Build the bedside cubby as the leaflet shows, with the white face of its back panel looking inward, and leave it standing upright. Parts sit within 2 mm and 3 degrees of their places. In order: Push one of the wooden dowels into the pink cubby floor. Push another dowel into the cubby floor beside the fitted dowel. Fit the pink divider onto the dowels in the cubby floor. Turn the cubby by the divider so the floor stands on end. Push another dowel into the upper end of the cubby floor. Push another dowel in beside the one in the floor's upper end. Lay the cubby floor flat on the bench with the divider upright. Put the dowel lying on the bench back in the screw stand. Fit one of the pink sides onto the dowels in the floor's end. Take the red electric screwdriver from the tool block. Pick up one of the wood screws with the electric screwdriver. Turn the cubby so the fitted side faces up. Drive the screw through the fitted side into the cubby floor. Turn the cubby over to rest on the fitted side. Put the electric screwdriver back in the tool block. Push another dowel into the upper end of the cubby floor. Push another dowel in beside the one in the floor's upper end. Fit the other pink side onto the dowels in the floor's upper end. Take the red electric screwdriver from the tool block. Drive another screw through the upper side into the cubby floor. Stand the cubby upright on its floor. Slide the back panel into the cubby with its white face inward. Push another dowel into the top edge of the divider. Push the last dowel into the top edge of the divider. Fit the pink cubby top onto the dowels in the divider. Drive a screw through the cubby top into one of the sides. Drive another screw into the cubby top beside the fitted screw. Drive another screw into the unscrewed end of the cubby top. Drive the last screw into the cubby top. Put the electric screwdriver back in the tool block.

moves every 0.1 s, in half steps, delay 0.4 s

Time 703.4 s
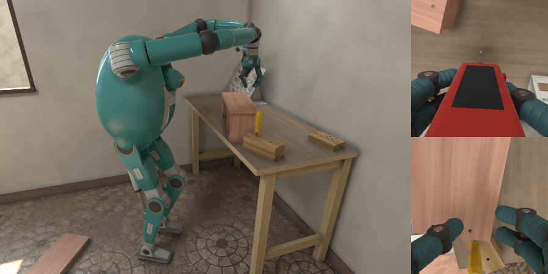C524 R552572573502600501596498526030t500476646i512523647m488523647e498517519 L557564662501600497465503594035t500526644i512474646m488474646e483505674

hold
hold
hold
hold
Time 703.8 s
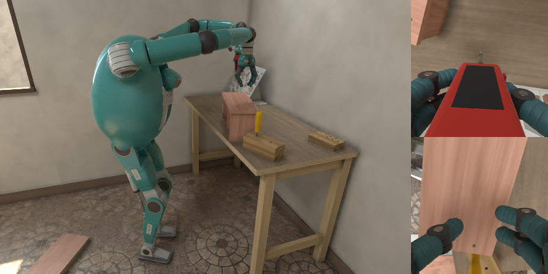C524 R550572576502600501596498529030t500476646i512523647m488523647e498517521 L553564665501600498463503593035t500526644i512474646m488474646e478505675

hold
hold
L484480475500506500500
L468462449500512500500
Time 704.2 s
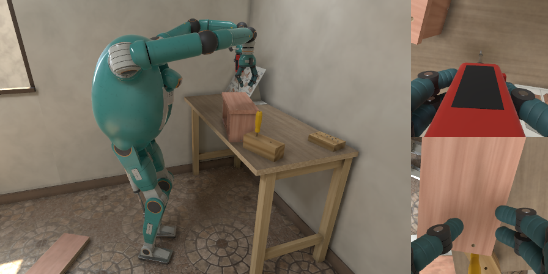C524 R550572576502600501596498529030t500476646i512523647m488523647e498517521 L553564665501600498463503593035t500526644i512474646m488474646e479505675

L456450431502516500500
L451448424502518502500
L451450420500518500500
L451456420500518500500
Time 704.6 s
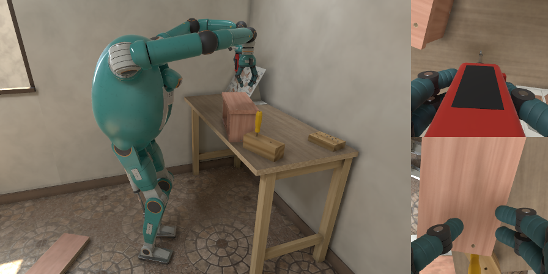C524 R550572576502600501596498529030t500476646i512523647m488523647e498517521 L550560659501600498467503594035t500526644i512474646m488474646e476503676

L454466428500516500500
L461478437498514500500
L470490450498512502500
L479496462498508502500
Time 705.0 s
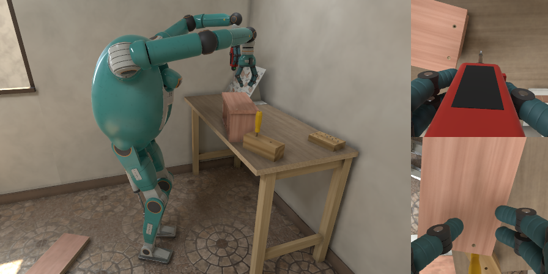C524 R550572576502600501596498529030t500476646i512523647m488523647e498517521 L539550642501600499480501598035t500526644i512474646m488474646e472499677

L488498479498504500500e500492496
Le498494498
L500498500
hold
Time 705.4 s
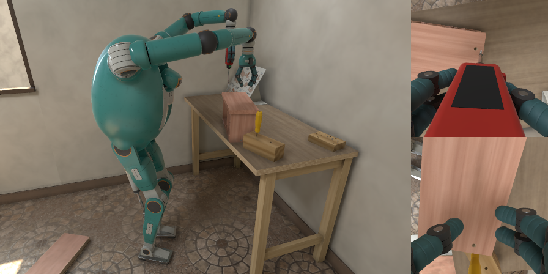C524 R550572576502600501596498529030t500476646i512523647m488523647e498517521 L532547631501600499489501599035t500526644i512474646m488474646e472497676

hold
hold
hold
L506506501
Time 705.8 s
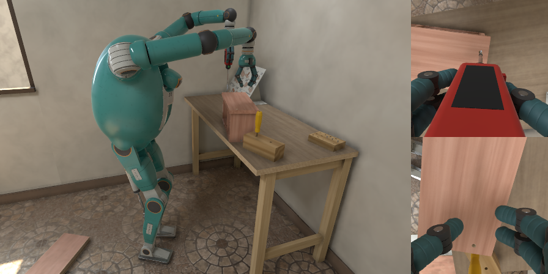C524 R550572576502600501596498529030t500476646i512523647m488523647e498517521 L532547630501600498489502599035t500526644i512474646m488474646e472497676

L512516503498500500500
L510518501
L504512500
L500506500
hold
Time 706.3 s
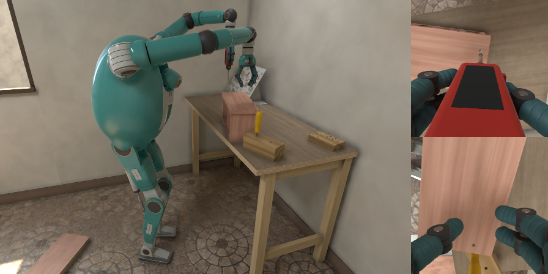C524 R550572576502600501596498529030t500476646i512523647m488523647e498517521 L533549631501600497489503599035t500526644i512474646m488474646e472497676

hold
hold
hold
hold
